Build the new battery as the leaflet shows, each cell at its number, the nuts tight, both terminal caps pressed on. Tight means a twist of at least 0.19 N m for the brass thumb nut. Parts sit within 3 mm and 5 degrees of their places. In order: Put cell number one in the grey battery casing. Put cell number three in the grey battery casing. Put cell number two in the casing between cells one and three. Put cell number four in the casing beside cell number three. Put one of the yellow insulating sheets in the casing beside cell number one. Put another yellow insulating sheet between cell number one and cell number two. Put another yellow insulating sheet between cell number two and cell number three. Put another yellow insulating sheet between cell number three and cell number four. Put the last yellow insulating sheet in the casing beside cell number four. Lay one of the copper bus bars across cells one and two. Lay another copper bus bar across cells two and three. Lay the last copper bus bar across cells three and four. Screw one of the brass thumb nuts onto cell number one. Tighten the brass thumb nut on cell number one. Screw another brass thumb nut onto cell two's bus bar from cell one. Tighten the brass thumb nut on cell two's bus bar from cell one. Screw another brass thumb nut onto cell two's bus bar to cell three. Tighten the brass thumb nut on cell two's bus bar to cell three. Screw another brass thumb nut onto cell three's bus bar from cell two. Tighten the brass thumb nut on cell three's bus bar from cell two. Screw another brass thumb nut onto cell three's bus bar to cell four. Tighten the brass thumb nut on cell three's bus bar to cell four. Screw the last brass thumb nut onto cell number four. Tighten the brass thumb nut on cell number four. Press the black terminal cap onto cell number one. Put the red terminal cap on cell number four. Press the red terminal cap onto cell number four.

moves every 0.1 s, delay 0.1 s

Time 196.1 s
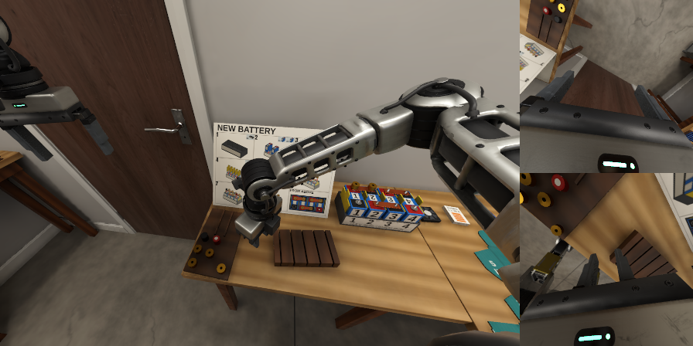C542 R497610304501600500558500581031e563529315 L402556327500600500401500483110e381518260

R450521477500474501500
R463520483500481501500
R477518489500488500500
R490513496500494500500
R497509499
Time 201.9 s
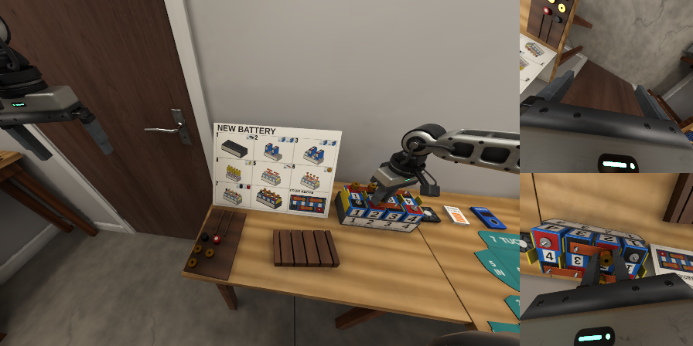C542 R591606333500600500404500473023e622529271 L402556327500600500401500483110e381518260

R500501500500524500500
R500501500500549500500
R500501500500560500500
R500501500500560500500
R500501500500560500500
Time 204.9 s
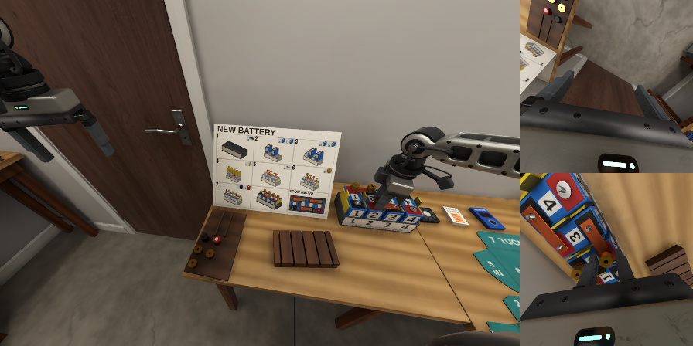C542 R591607333500600500467500406031e622531271 L402557327500600500401500483110e381518260

R499498501500439500500
R499500499500439500500
R500500500500440500500
R501500500500440500500
R500499500500440500500e499498500
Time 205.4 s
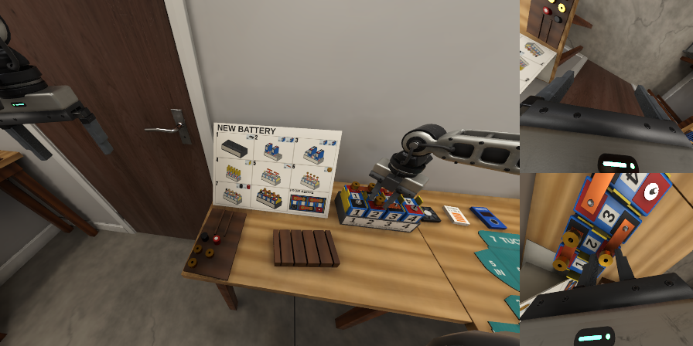C542 R591606333500600500570500428031e622530271 L402556327500600500401500483110e381517260

R500499500500440500500 Le500503502
R500499501500439500500
R500500500500439500500
R500500500500440500500
R500500500500440501500
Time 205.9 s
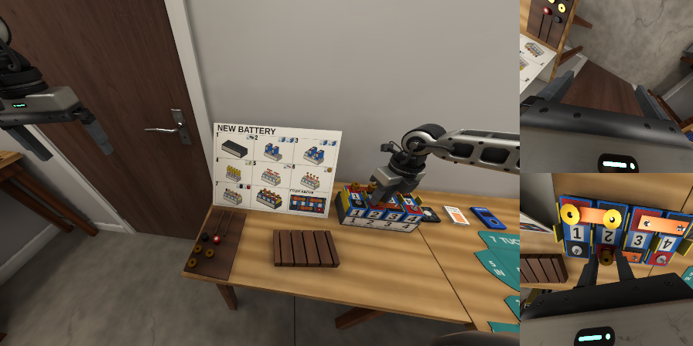C542 R591606333500600500595500531031e622530271 L402556327500600500401500483110e381518260

R500500500500440501500e499498499
R500500500500440500500
R500499500500439500500
R500500500500439500500
R500500500500440500500
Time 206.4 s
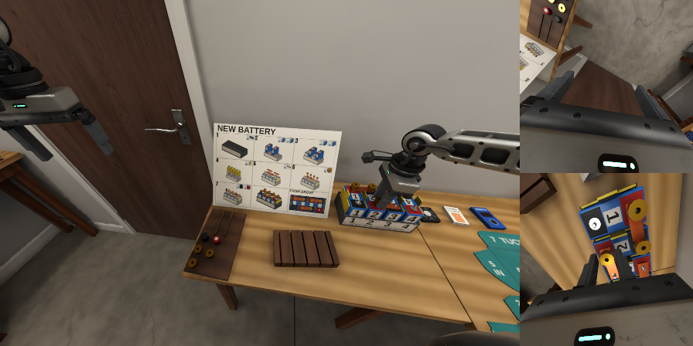C542 R591606333500600500514500599031e622530271 L402557327500600500401500483110e381518260

R500500500500440500500
R500499500500440500500e499498500
R500499500500440500500
R500499500500440500500
R500500500500439500500
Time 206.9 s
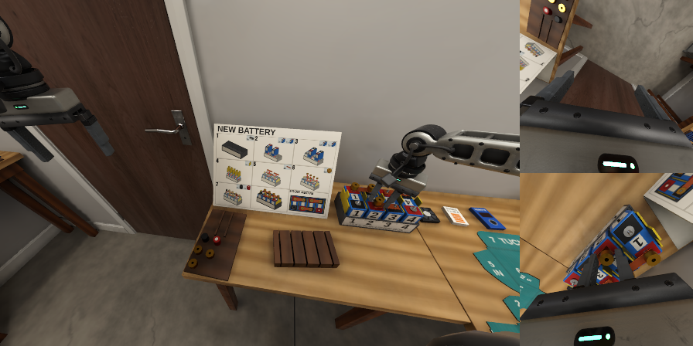C542 R591606333500600500418500557031e622530271 L402557327500600500401500483110e381518260

R500500500500439500500
R500500500499444500500e499497502 Le500500499
R500500500499465500500
R500499501500487500500
hold
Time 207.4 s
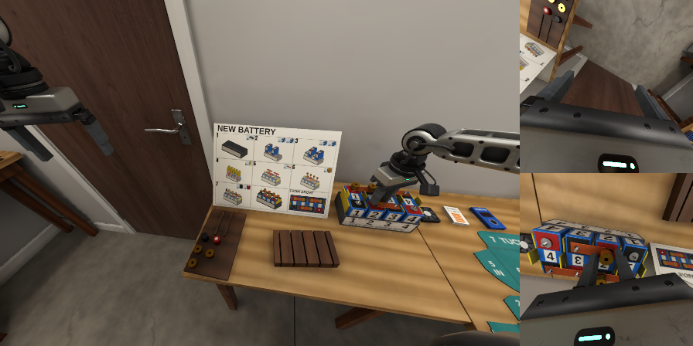C542 R591606333500600500404500473031e622530271 L402557327500600500401500483110e381518260

hold
R500501499500525500482
R500501500500549500500
R500500500500559500500
R500500500500560500500
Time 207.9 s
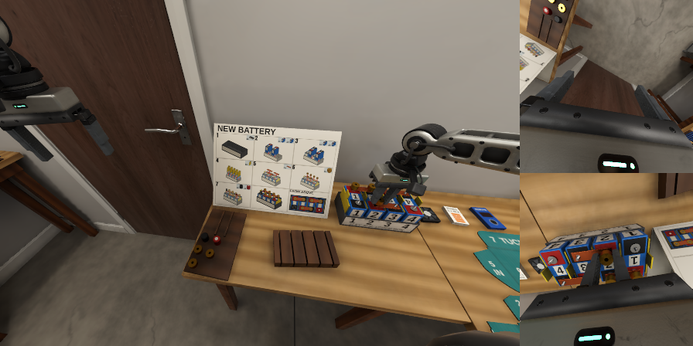C542 R591606333500600500402500518023e622530271 L402557327500600500401500483110e381518260

R500500500500561500500
R500500500500561500500e500497501 Le500500499
R500500500500560500500
R500500500500560499500
R501500500500561500500
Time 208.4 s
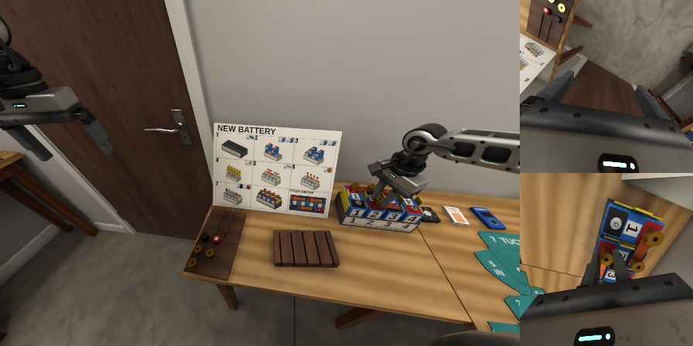C542 R591606333500600500473500596023e622529271 L402556327500600500401500483110e381517260

R501500500500561500500
R501500500500560500500
R501500499500560500500
R500500499500561500500e499497501 Le500501500
R500500499499561500500
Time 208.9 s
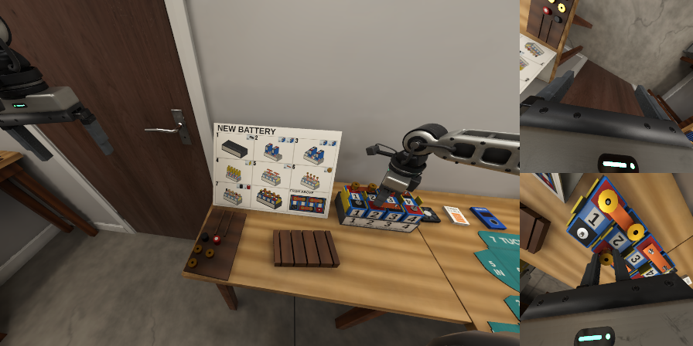C542 R591606333500600501574500567023e622530270 L402556327500600500401500483110e381517260

R500500499499560500500
R500500499500560500500
R500500499500560500500
R500500499499560500500
R500500499499561500500
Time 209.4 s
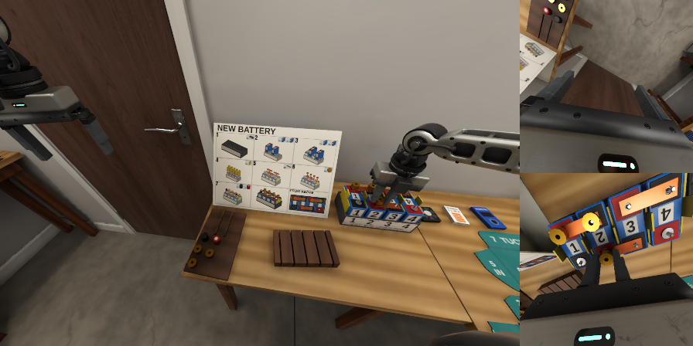C542 R591605333500600501593500463023e622530271 L402556327500600500401500483110e381517260

R500500499500561500500e498497500
R500500499500560500500
R500500499499560500500
R500500499499560500500
R500500499500560500500
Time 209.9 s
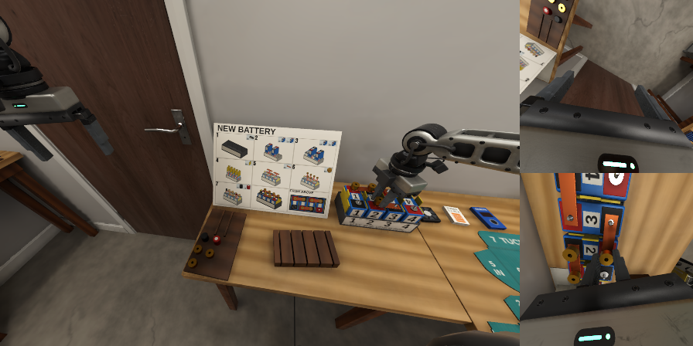C542 R591606333500600500508500400023e622530271 L402556327500600500401500483110e381518260

R500500499500561500500
R500500500499553500510
R500500500499511500508e499498501
R500500500500466500500
R500500500500444500500
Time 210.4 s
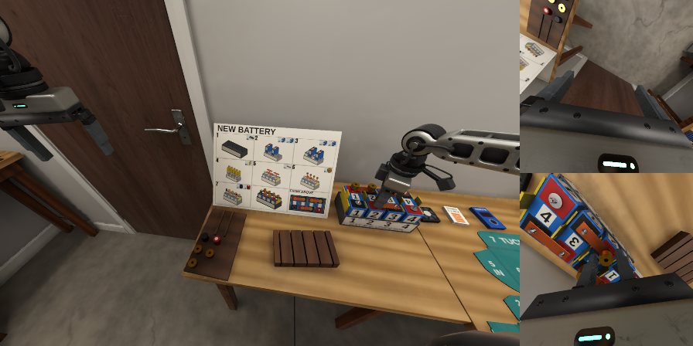C542 R591606333500600499448500415031e622530271 L402557327500600500401500483110e381518260

R500500500500440500500
R500500501500440500500e500498500 Le500500499
R500500500500440500500
R500499500500439501500
R500500500500439500500
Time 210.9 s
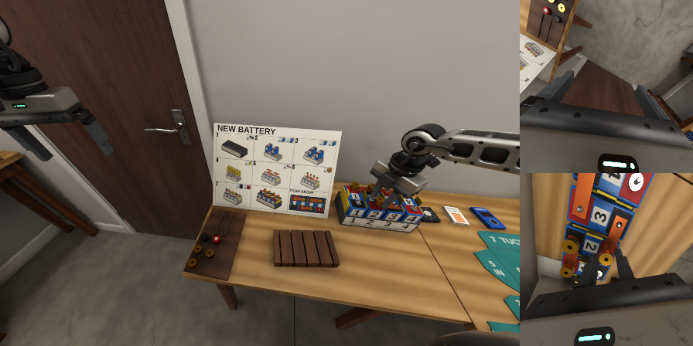C542 R591606333500600500552500415031e622530271 L402556327500600500401500483110e381517260

R500500500500440500500
R500500500500440500500e499498500
R500500500500440500500 Le500503501
R500500501500440500500
R500501500500440500500e499499499
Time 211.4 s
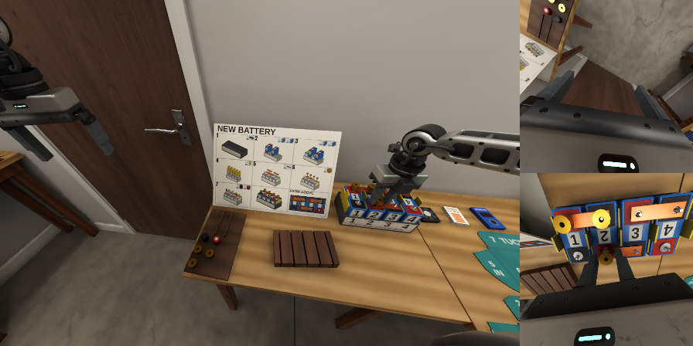C542 R591606333500600500600500509031e622530271 L402557327500600500401500483110e381517260

R500500500500439500500
R500500500500439500500
R500500500499440500500
R500500500500440500500
R500500500500440501500
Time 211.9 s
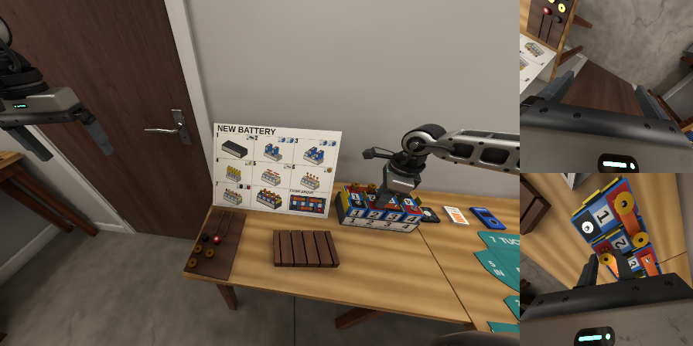C542 R591606333500600500536500593031e622530271 L402557327500600500401500483110e381518260

R500500500500440500500e500497501 Le500500499
R500500500500440500500
R499499500500439500500
R500500499499439500500
R500500500500440500500
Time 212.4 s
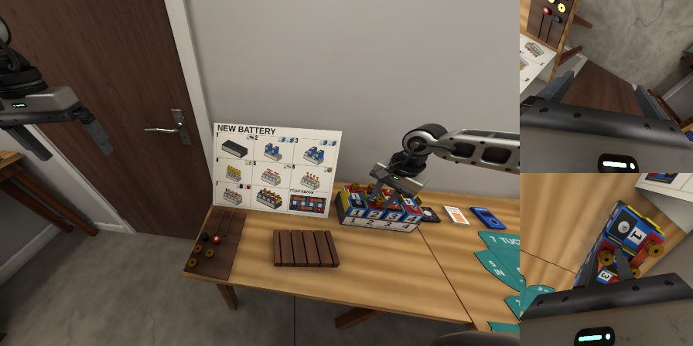C542 R591606333500600500432500573031e622530271 L402556327500600500401500483110e381518260

R500500500500440500500
R500500500500440500500e499498500
R500500500500444500500
R500500501500464500500
R501500500500486500500
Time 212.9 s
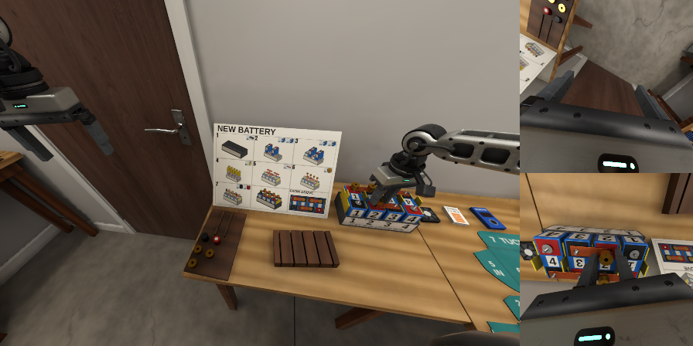C542 R591606333500600500402500478031e622530271 L402557327500600500401500483110e381518260

R500500500
hold
hold
hold
R500500500500525500482
R500500500500550500500
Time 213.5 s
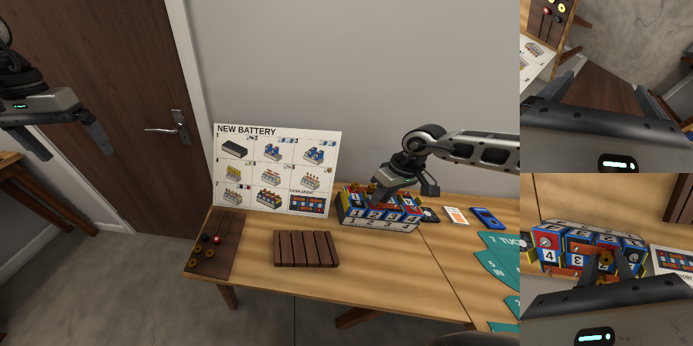C542 R591606333500600500403500476031e622530271 L402557327500600500401500483110e381518260

R500500500500560500500
R500500500500560500500e499498501 Le500500499
R500500500500560500500
R500500500500560500500
R500500500500561500500
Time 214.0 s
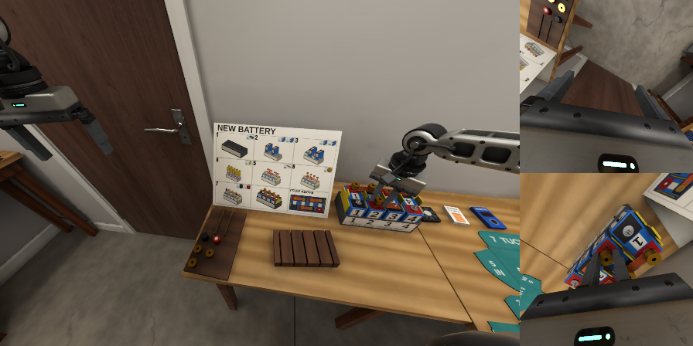C542 R591606333500600500434500575023e622529271 L402556327500600500401500483110e381517260

R500500500500561500500
R501500500500560500500
R501500500500560500500e499498501
R501500500500560500500
R500500500500561500500
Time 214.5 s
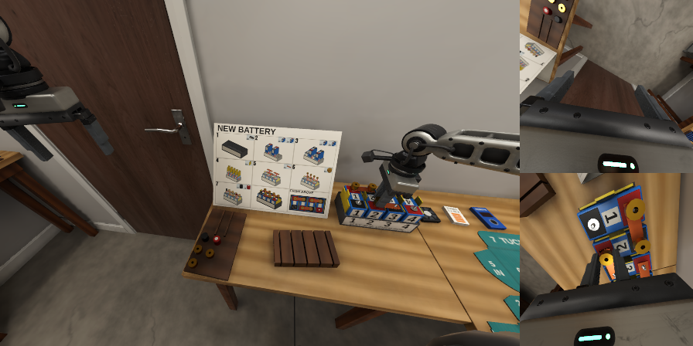C542 R591606333500600500538500592023e622530271 L402557327500600500401500483110e381518260

R500500499500561500500
R500500499500560500500
R500500499500560500500e500498501 Le500500499
R500500499500561500500
R500500499500561500500
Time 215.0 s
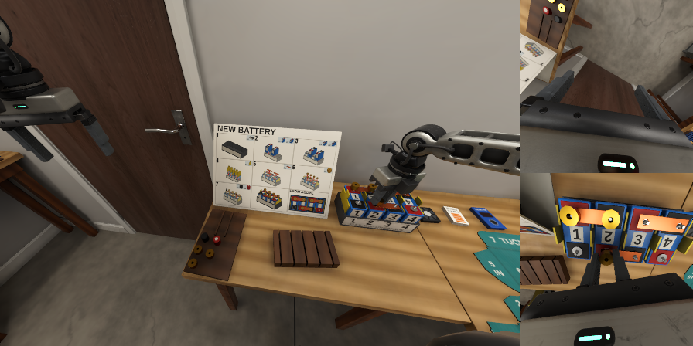C542 R591606333500600500600500506023e622530271 L402557327500600500401500483110e381517260

R500500499500560500500
R500500499500560500500
R500500499500560500500
R500500499500560500500e499497501 Le500500499
R500500499500561500500
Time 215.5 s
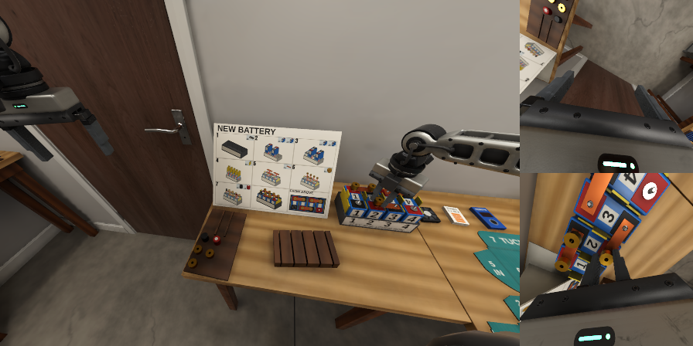C542 R591606333500600500550500413023e622530271 L402557327500600500401500483110e381517260

R500500499500561500500
R500500499500560500500
R500500500500560500500
R500500500500552500510
R500500500500511500508
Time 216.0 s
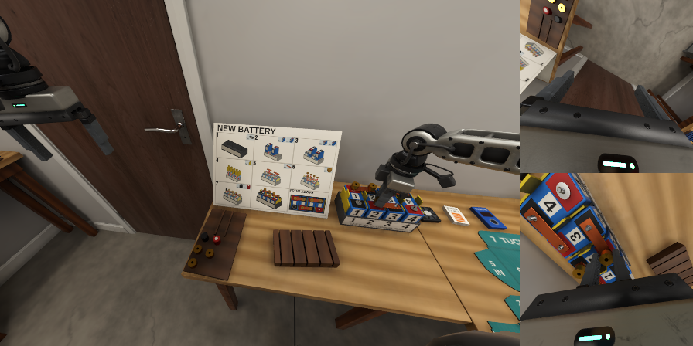C542 R591606333500600500445500416024e622530271 L402556327500600500401500483110e381517260

R500500500500467500500e499497500
R500500500500444500500 Le500504502
R500500500500440500500
R500500500500440500500
R500500500500440500500
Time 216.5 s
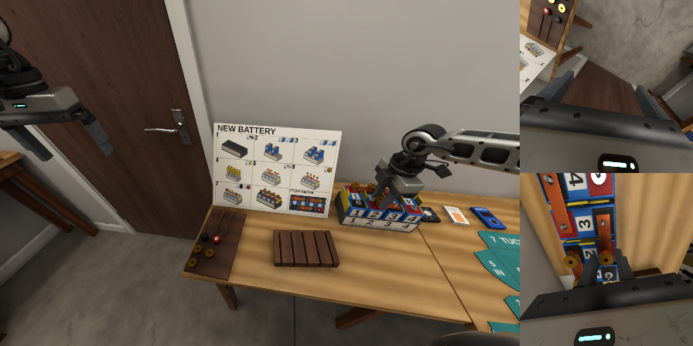C542 R591606333500600500510500401031e622530271 L402556327500600500401500483110e381518260

R500500500500439500500e499498501
R500500500500439500500
R500500501500440500500
R500501500500440500500
R500500500500440500500
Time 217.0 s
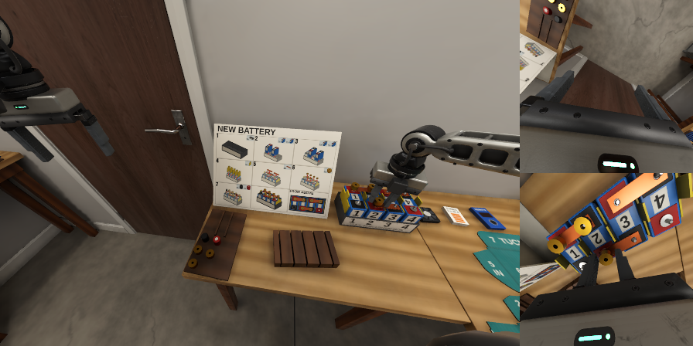C542 R591607333500600500594500465031e622530271 L402557327500600500401500483110e381518260

R500499500500440500500
R500500500500439500500e500497501 Le500500499
R500500500500439500500
R499499500500440500500
R500500500499440500500
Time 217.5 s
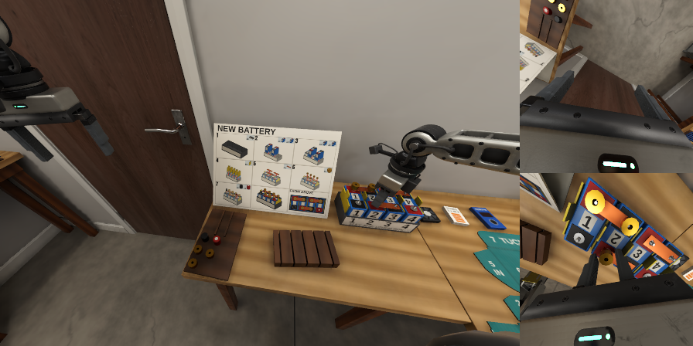C542 R591606333500600501572499569031e622530271 L402557327500600500401500483110e381518260

R500500500499440500500
R500500500500440500500
R500500500500440500500
R500500500500439501500e500497501 Le500500499
R500500500500439500500
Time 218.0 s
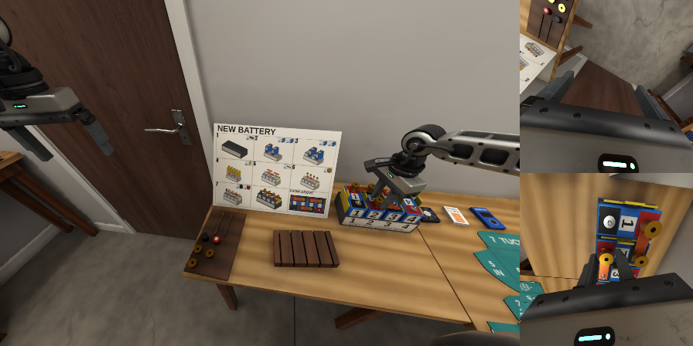C542 R591606333500600500470500596031e622531271 L402557327500600500401500483110e381518260

R500500501500440500500
R500501499499440500500
R500500500500440500500
R501500500500440500500
R500500500500443500500
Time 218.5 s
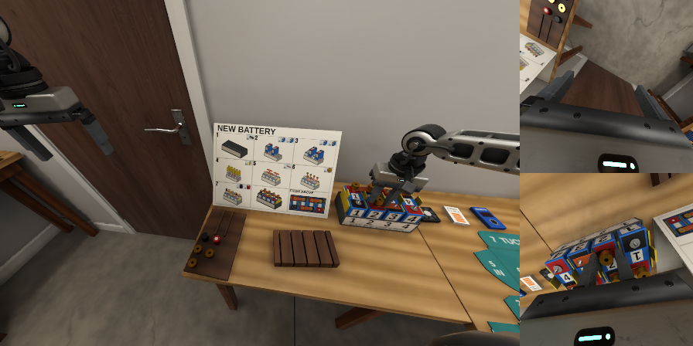C542 R591606333500600500401500516031e622530271 L402556327500600500401500483110e381518260

R500500500500464500500
R500500500500487500500
hold
R500500500
R500500500500504500482e499496501 Le500501500
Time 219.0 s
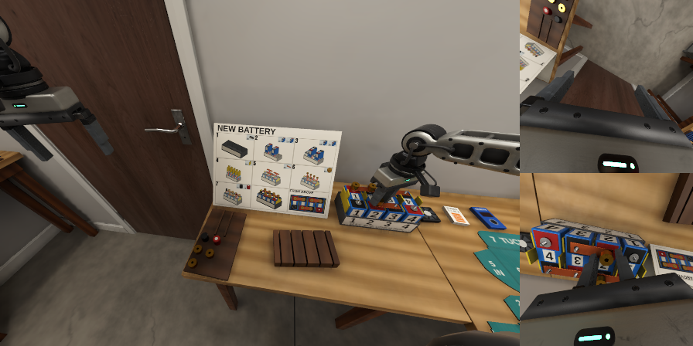C542 R591606333500600500404500473031e622530271 L402556327500600500401500483110e381518260

R500500500500525500500
R500499500500547500500
R500499500500558500500
R500499500500560500500
R500499500500561500500
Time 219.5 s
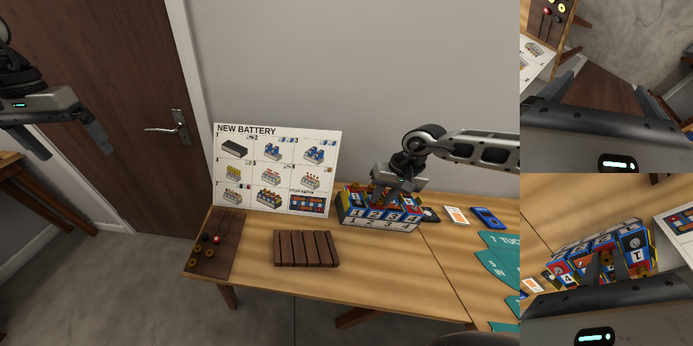C542 R591606333500600500408500540023e622530271 L402556327500600500401500483110e381518260

R501499500500561500500e499498500
R501499500500560499500
R501499500500560499500
R501499500500560500500
R501499500500561500500
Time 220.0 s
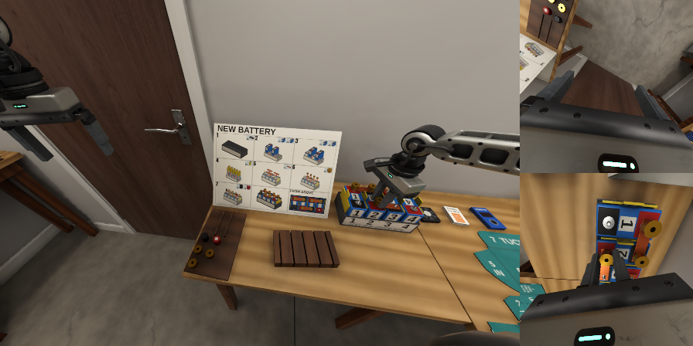C542 R591606333500600500495500600023e622530271 L402557327500600500401500483110e381518260

R501499500500561500500
R501499499500560499500e500497501 Le500500499
R501499499500560499500
R501499499500561500500
R501499499500561500500
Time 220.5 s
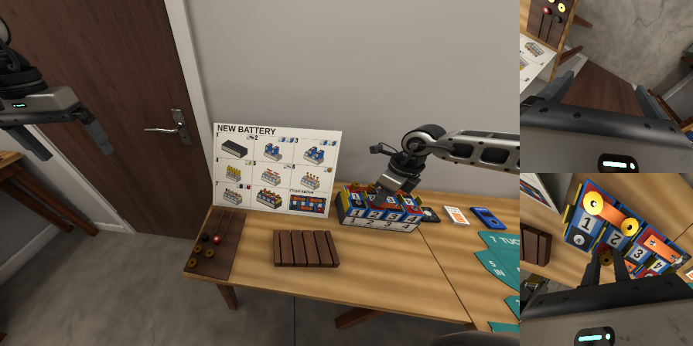C542 R591606333500600500587500549023e622529271 L402556327500600500401500483110e381517260

R501499499499560500500
R500499499499560500500
R500499499500561500500e499499501
R500499499500561499500
R500499499500560500500
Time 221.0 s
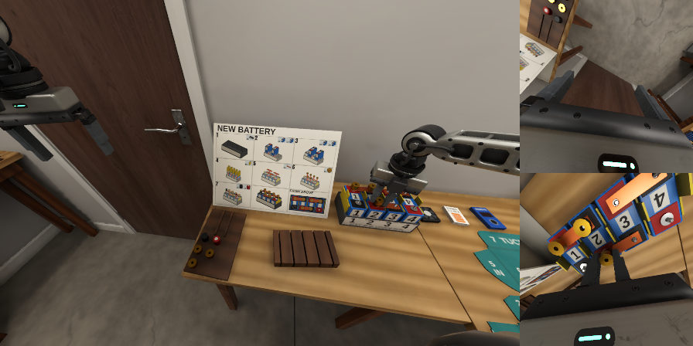C542 R591607333500600500582500443023e622530271 L402557327500600500401500483110e381518260

R500499499500560500500
R500500499499560500500
R499499499500560500500e499497501 Le500500499
R499499499500561500500
R499499500500561500500
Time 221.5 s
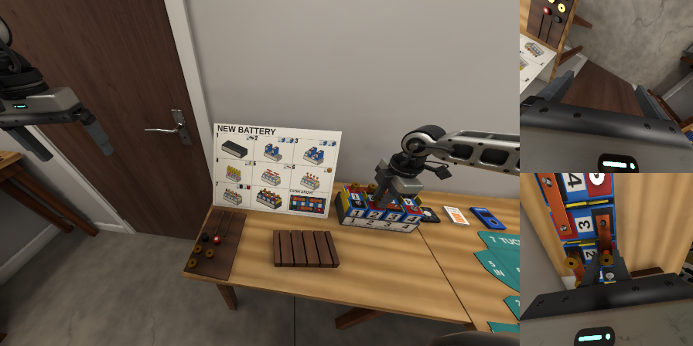C542 R591606333500600500486500401023e622530271 L402557327500600500401500483110e381517260

R499499500500552500510
R500499500500511500508
R500500500500467500500
R500501500499445500500
R500500500499441500500e499498501
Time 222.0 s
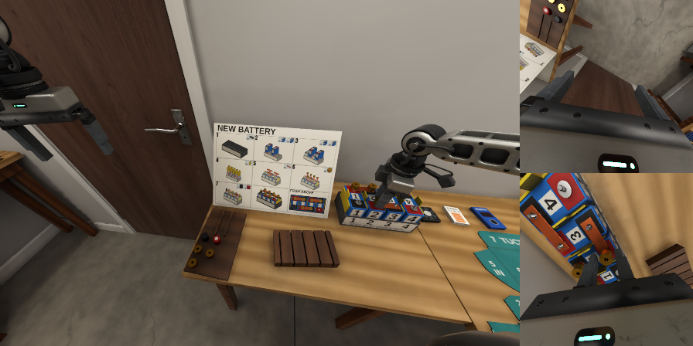C542 R591606333500600500466500406031e622530271 L402556327500600500401500483110e381517260

R500500500500440500500 Le500503501
R500500500500440500500e499498499
R501500500500441500500
R500499501500441501500
R500501499500441500500
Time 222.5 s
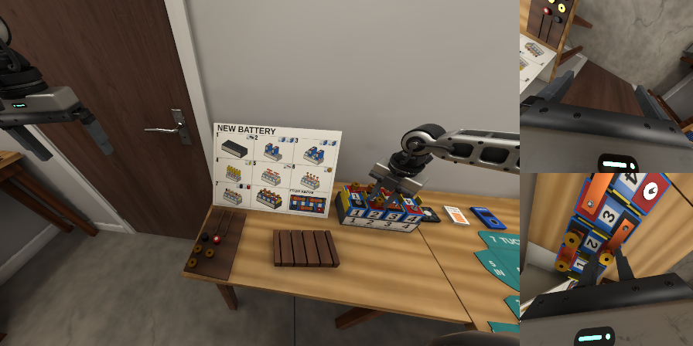C542 R591606333500600500568500427031e622530271 L402556327500600500401500483110e381518260

R500500499500440500500
R500500500500440500500e499498499
R500500500500441500500
R500500501500441500500
R500500500500440500500
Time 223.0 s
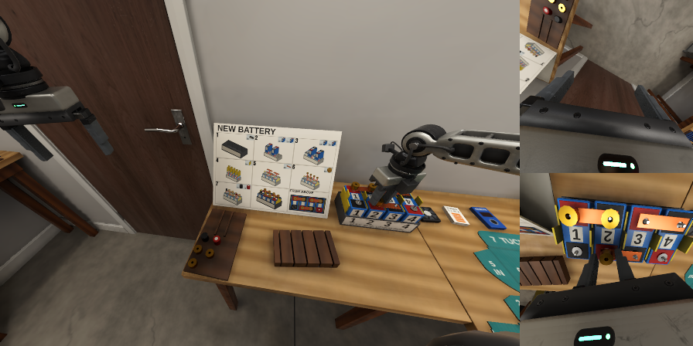C542 R591606333500600500596500527031e622530271 L402556327500600500401500483110e381518260

R500500500500440500500
R500500500500441500500
R500500500499441500500e499498501
R500500500499440500500
R500500500500440501500
